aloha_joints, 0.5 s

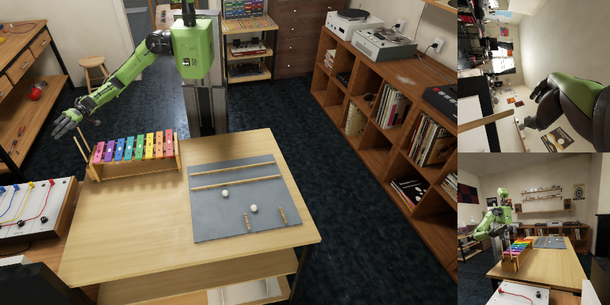R joints 9 50 98 -7 5, 635 -432 308, 86 -42 -28, 49 57 65, 39, tips 15 20 124, 24 74 125, 6 74 125, -10 40 66. Torso joints 724. Base. Camera 1390 386 981, -73 -12 -68, -14 99 -3
[0.158, 0.869, 1.708, -0.120, 0.079, 0.41, 0.015, 0.020, 0.124, 0.024, 0.074, 0.125, 0.006, 0.074, 0.125, -0.010, 0.040, 0.066, 0.724, 0.000, 0.000, 0.000]

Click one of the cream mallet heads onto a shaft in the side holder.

[0.374, 0.606, 1.663, -0.511, -0.004, 0.41, 0.015, 0.020, 0.124, 0.024, 0.074, 0.125, 0.006, 0.074, 0.125, -0.010, 0.040, 0.067, 0.724, 0.000, 0.000, 0.000]
